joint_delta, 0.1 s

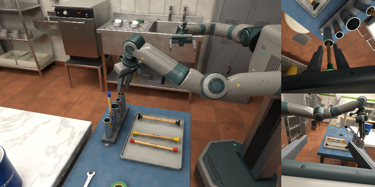R joints -7 80 7 122 -22 46 -74, 470 -274 1111, 25 96 -10, 97 -26 -3, 128. L joints 81 -5 -34 42 47 -97 -24, 836 -26 1026, 20 -30 -93, 82 57 0, 32. Torso joints 669. Camera 845 756 1534, -10 -81 -57, -99 12 0

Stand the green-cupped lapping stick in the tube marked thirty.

R499500500500500500500500 L516513510530509460513500
